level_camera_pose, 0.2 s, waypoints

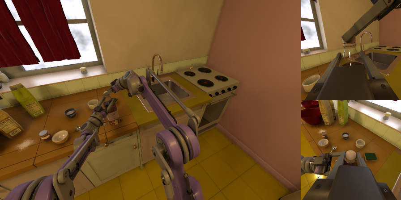R -282 424 624, -78 57 27, 33 0 95, 35. L -280 480 634, 23 -17 96, 97 0 -24, 62. Camera 698, 0 61 79, 100 0 0
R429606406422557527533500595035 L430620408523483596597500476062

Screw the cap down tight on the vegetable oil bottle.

R429606406433557547557500582026 L430620408523483596597500477055
